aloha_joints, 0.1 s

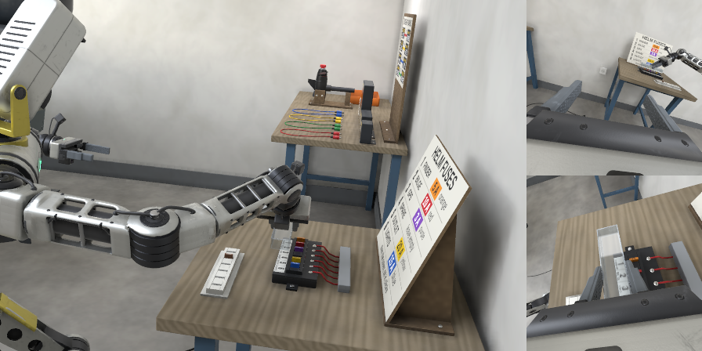R joints 84 33 -71 60 -72 66 -43, 639 -137 81, 31 65 -70, 90 -44 0, 39. L joints -28 16 79 128 118 -81 136, 253 411 104, 89 -45 -7, -44 -89 8, 110. Torso joints 221. Base. Camera 172 -1259 572, 33 90 -30, 95 -32 7
[-0.486, 0.286, 1.372, 2.237, 2.063, -1.408, 2.377, 1.00, 1.469, 0.584, -1.237, 1.044, -1.259, 1.152, -0.753, 0.36, 0.221, 0.000, 0.000, 0.000]

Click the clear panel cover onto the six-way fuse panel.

[-0.486, 0.286, 1.372, 2.237, 2.063, -1.408, 2.377, 1.00, 1.467, 0.592, -1.216, 0.937, -1.233, 1.199, -0.852, 0.27, 0.221, 0.000, 0.000, 0.000]
